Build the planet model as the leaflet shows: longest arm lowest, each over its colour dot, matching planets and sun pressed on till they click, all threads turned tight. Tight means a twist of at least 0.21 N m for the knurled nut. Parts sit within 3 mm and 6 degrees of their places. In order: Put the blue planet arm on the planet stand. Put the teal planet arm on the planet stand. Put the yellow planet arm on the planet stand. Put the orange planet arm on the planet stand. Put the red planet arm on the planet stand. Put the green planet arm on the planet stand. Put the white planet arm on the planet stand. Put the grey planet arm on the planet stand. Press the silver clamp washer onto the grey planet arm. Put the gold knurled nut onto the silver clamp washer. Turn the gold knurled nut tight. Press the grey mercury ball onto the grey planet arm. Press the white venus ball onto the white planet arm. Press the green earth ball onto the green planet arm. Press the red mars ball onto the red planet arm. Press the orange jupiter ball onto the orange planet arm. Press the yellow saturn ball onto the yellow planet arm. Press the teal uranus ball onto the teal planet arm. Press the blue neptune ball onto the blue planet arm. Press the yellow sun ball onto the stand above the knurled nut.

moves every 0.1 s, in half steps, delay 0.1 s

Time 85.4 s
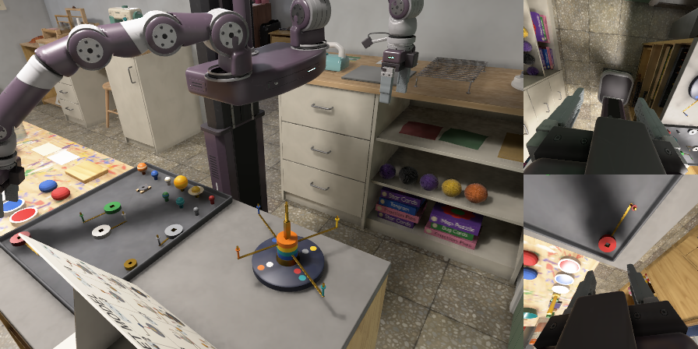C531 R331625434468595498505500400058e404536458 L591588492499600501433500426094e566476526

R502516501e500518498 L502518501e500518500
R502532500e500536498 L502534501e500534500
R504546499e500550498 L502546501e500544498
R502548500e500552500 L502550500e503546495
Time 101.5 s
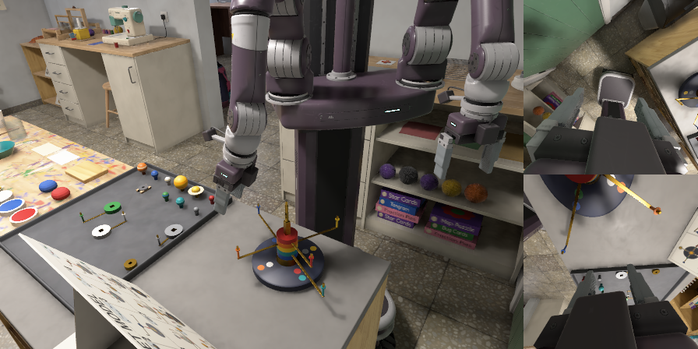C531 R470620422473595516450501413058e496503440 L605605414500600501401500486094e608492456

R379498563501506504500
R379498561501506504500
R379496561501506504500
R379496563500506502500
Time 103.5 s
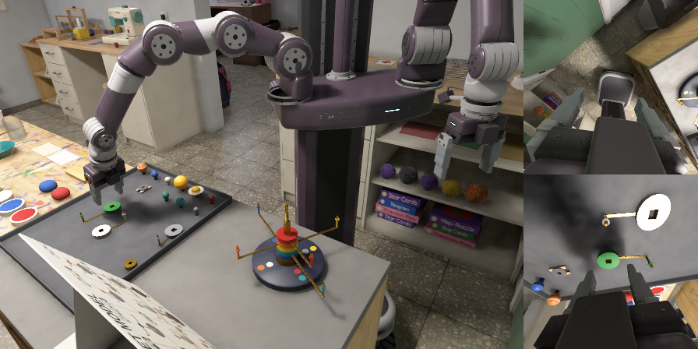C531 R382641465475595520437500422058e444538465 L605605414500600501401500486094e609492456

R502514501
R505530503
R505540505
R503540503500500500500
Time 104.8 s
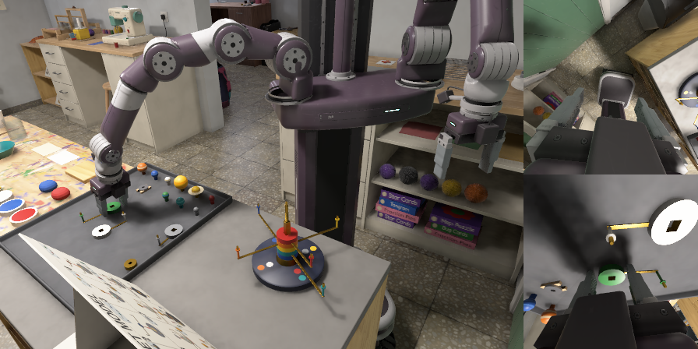C531 R383652466475595520437500422046e443547465 L605605414500600501401500486094e609492456

R502498501500500500490
R502498501500500500490
R500498502500500500490
hold
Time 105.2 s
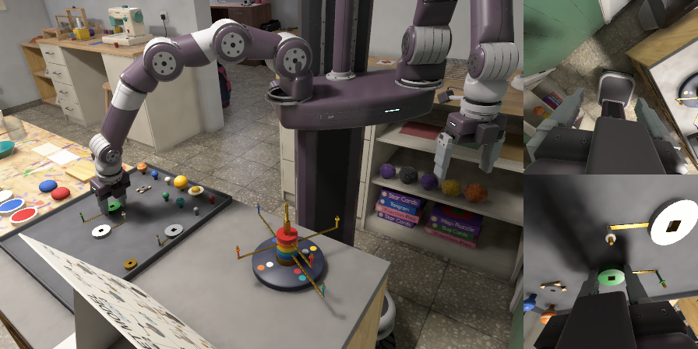C531 R383652465475595520437500422046e443547465 L605605414500600501401500486094e609492456

hold
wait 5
R504496501
hold
hold
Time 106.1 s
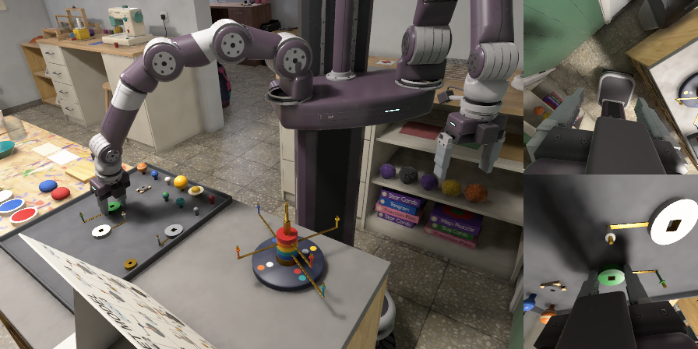C531 R383652466475595520437500422046e443547465 L605605414500600501401500486094e609492456

hold
R516488500500506500500
R535474500500514500500
R563452496500526500500
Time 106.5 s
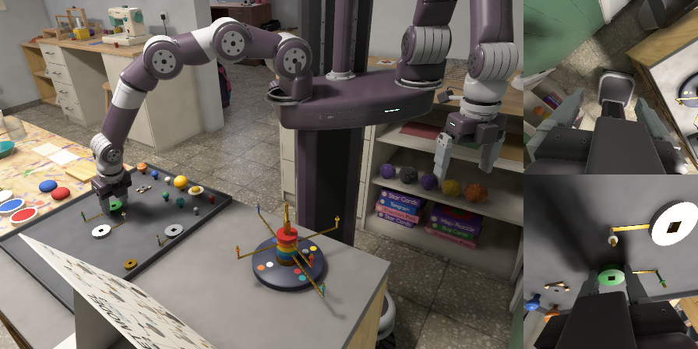C531 R386650465476595521434500425046e444543464 L605605414500600501401500486094e609492456

R589434494500536500500
R606422490502542500500
R612420486501546498500
R612418480501550498500
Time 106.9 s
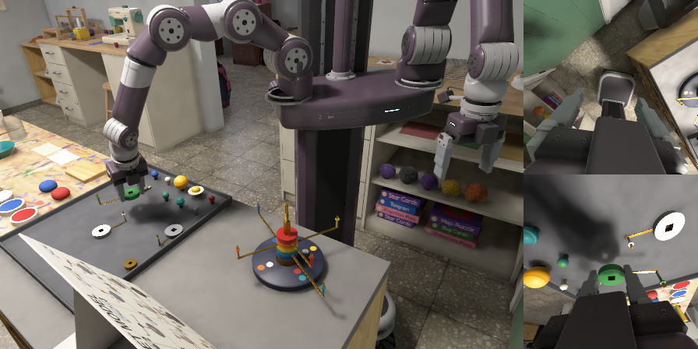C531 R406636463481594527416499446046e453525460 L605605414500600501401500486094e609492456

R612416476500552498500
R609416473500550498500
R607416467501550496500
R608418461501550496500
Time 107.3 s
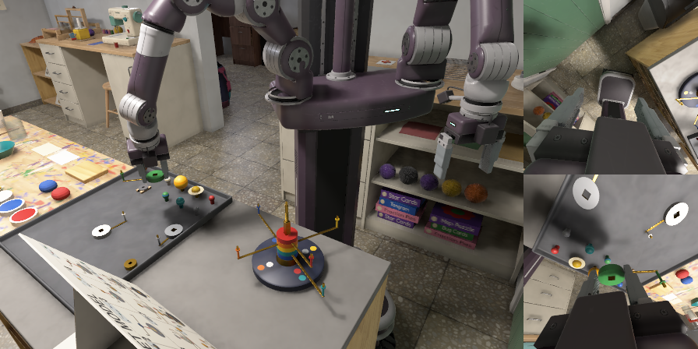C531 R428619457492594532402499479046e467508457 L605605414500600501401500486094e608492456

R607424455499552496500
R609438446500554498500
R611454439500554498500
R614472433500554498500
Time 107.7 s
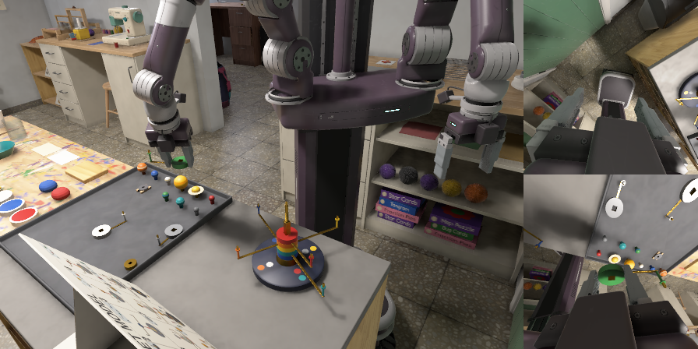C531 R450606446504595532401498516046e480498454 L605605414500600501401500486094e608492456

R612486427499556496500
R611494421499556496500
R612496417499554496500
R611498413498552499500
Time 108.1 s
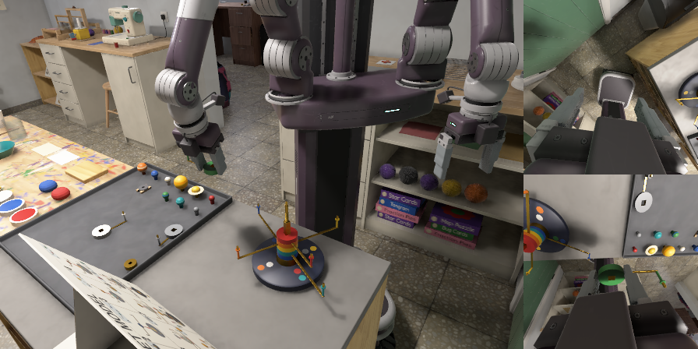C531 R473605430516594529415499552046e489497447 L605605414500600501401500486094e608492456

R609498411498552499500
R603496413498550499500
R594496419499544496500
R570496439497532497500
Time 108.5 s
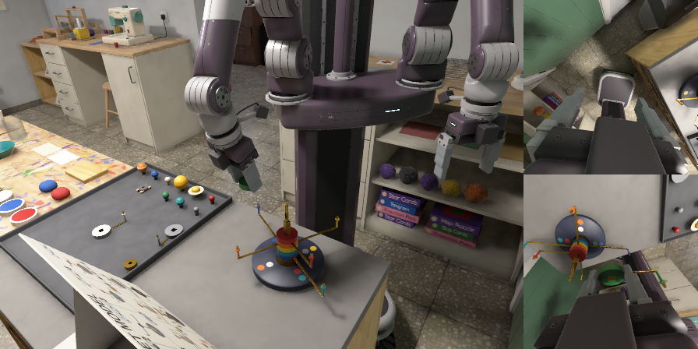C531 R494605412525595521437499578046e498498439 L605605414500600501401500486094e608492456

R544498461498520499500
R522496480498512499500
hold
hold
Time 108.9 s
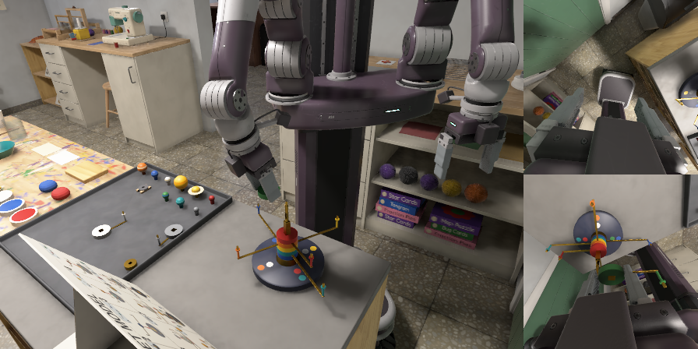C531 R500605406528594518445500584046e500499438 L605605414500600501401500486094e608492456

hold
R514500497
R527500492500498500500
R536500488
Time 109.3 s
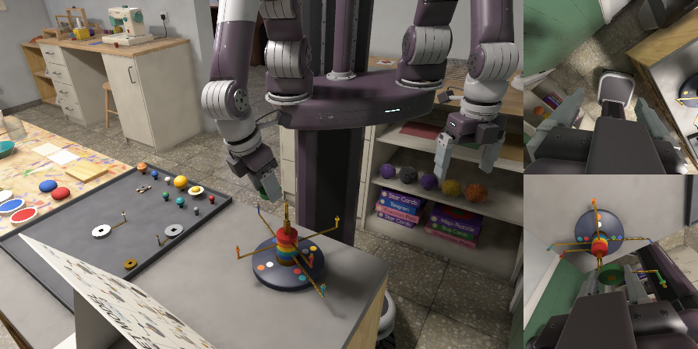C531 R502605405527594518445500584046e501499437 L605605414500600501401500486094e608492456

R538500485500498500500
R532502488
R523502493
R512510497
